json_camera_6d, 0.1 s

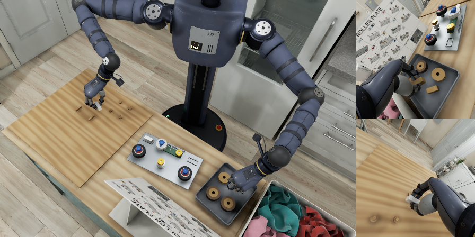R -368 -64 1226, -8 61 79, -80 44 -41, 11, tips 15 33 124, 23 59 125, 6 59 125, -10 42 56, -22 41 51. L 227 255 1047, -5 57 82, 93 -26 24, 11, tips 15 -33 124, 23 -59 125, 6 -60 125, -10 -42 56, -22 -42 51. Base. Camera 1075, 5 -57 -82
{"right": {"position": [-0.368, -0.064, 1.226], "rotation": [0.595, 0.667, -0.449, -0.800, 0.435, -0.414], "gripper": 0.011, "thumb": [0.015, 0.033, 0.124], "index": [0.023, 0.059, 0.125], "middle": [0.006, 0.059, 0.125], "ring": [-0.010, 0.042, 0.056], "little": [-0.022, 0.041, 0.051]}, "left": {"position": [0.227, 0.255, 1.047], "rotation": [-0.355, -0.777, 0.520, 0.934, -0.264, 0.243], "gripper": 0.011, "thumb": [0.015, -0.033, 0.124], "index": [0.023, -0.059, 0.125], "middle": [0.006, -0.060, 0.125], "ring": [-0.010, -0.042, 0.056], "little": [-0.022, -0.042, 0.051]}, "base": [0.000, 0.000, 0.000]}

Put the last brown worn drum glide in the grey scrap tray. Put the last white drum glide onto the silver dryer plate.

{"right": {"position": [-0.336, -0.028, 1.199], "rotation": [0.636, 0.639, -0.432, -0.767, 0.463, -0.445], "gripper": 0.000, "thumb": [0.016, 0.049, 0.119], "index": [0.022, 0.051, 0.123], "middle": [0.005, 0.051, 0.122], "ring": [-0.010, 0.042, 0.056], "little": [-0.021, 0.041, 0.051]}, "left": {"position": [0.251, 0.278, 1.046], "rotation": [-0.238, -0.804, 0.545, 0.970, -0.167, 0.177], "gripper": 0.000, "thumb": [0.016, -0.050, 0.119], "index": [0.022, -0.050, 0.122], "middle": [0.005, -0.052, 0.122], "ring": [-0.010, -0.042, 0.056], "little": [-0.021, -0.042, 0.051]}, "base": [0.000, 0.000, 0.000]}
